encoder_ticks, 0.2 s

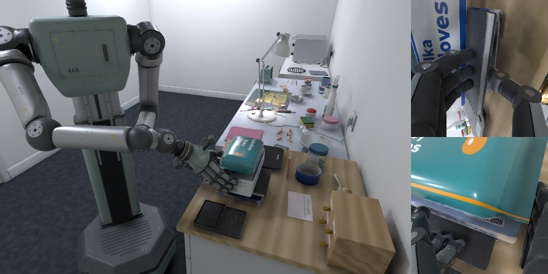R joints 50 -7 -70 67 -31 -20 147, 538 349 103, 25 81 -53, 92 -37 -14, 126, tips 0 -78 144, 23 74 147, 0 74 147, -23 74 147. L joints -17 -1 -20 117 69 -22 -14, 463 341 50, 64 65 -42, -30 -29 -91, 10, tips 0 14 144, 23 -14 146, 0 -14 146, -23 -14 146. Torso joints 775. Camera 1146 -8 611, -80 37 -48, 42 91 0
2618,1965,1252,2808,1694,1822,3722,126,0,-78,144,23,74,147,0,74,147,-23,74,147,1850,2034,1818,3381,2836,1793,1884,10,0,14,144,23,-14,146,0,-14,146,-23,-14,146,775

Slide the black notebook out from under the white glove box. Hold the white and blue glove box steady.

2617,1964,1253,2809,1697,1818,3724,126,0,-75,145,23,74,147,0,74,147,-23,74,147,1836,2018,1803,3394,2846,1807,1869,0,0,-14,127,23,3,139,0,3,139,-23,3,139,775
